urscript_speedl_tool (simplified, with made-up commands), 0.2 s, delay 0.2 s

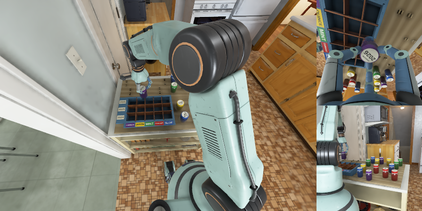R -98 499 438, 1 100 1, 20 -1 98, 41, tips 0 -28 146, 26 15 146, -23 14 146. Base. Head -4 58. Camera 684, 0 85 53, 100 0 0

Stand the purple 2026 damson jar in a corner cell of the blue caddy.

speedl(in_tool([0.139, -0.068, 0.088, 0.00, 0.00, 0.00]), a=5)
rq_move(209)
set_thumb([0.000, 0.000, 0.000])
set_index([0.000, 0.000, 0.000])
set_middle([0.000, 0.000, 0.000])
set_base([0.000, 0.000, 0.00])
set_head([0.00, 0.00])
